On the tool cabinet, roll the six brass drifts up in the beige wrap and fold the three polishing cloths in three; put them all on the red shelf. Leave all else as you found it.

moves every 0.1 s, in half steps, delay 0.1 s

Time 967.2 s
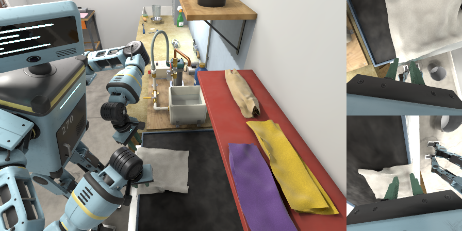C542 R473670346510597523402513488030e414646285 L463670392530595507450522416030e459597461

R505498495495496488500 L497498505515532491500
R503500495495496488500 L497500503515530491500
R503500495494496490500 L495500503515530491500e493484488
R505500495494496490500 L497500503515530491500
R505500495494496490500 L497500503512530493500
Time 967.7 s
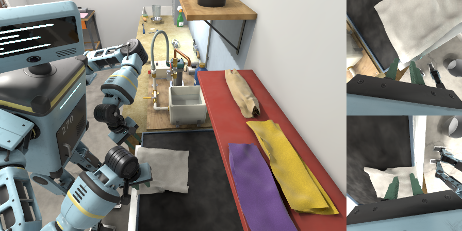C542 R475670344519596518404522483030e413646283 L462670393540591510431538439030e458594457

R505500495494498490500 L497500503512530493500
R506498493494498490500 L497500503515532491500
R504498493494496490500 L495500503515532491500
R504500493494496490500 L496500501515530491500
R505500495494496490500 L496500501513530491500e490484489
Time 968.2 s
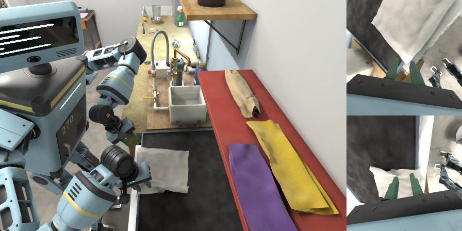C542 R476670343528595514407530479030e411645282 L461670394550586508420550467030e456592455

R505500495494496490500 L497500503512530493500
R505498495494498490500 L498498501512528493500
R503500497496498493500 L498500501510522494500
R503498497498498493500 L498500501507516496500
R502500499497498495500 L498500501507512498500
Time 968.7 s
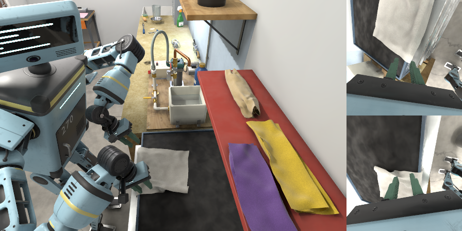C542 R477669342535593511410536475030e409645281 L460670394556583505418556491030e455589454

hold
L500500500501502498500
hold
hold
R503504505
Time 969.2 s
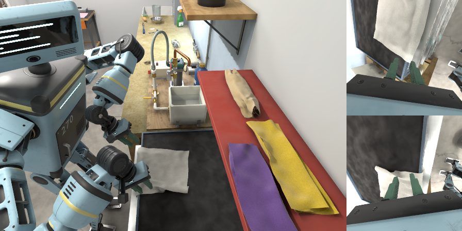C542 R477669342536593510411537474030e409645281 L460670394558582504418558495030e455588454

R508510510
R512516516499502502500
R513518520
R515520523499502502500
R515520523501502502500
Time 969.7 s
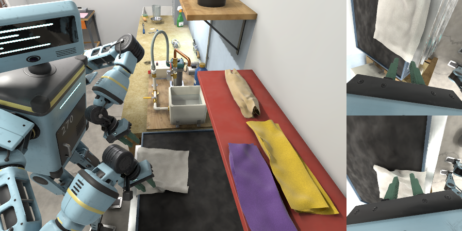C542 R480674346535593509410536475030e414647285 L460670394557582504418558494030e455588454

R515520523
R515520523500502500500
R513520520499502502500
R512516516499502502500
R509510513
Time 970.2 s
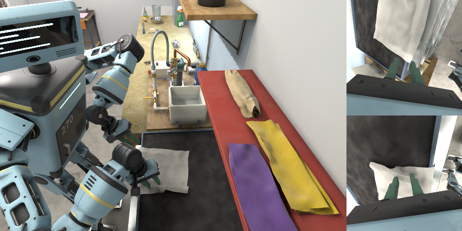C542 R484679352533594509409534477030e418651290 L460670394557582504418558494030e455588454

R506508508
R503504505
R501502502
hold
hold
hold
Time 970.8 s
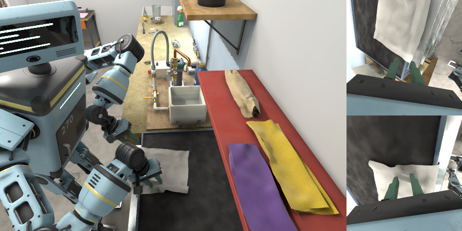C542 R485680353533594509409534477030e419651291 L460670394557582504418558494030e455588454

R500502500
R500504500
R500504500
R500504500
R498504499
R498506499
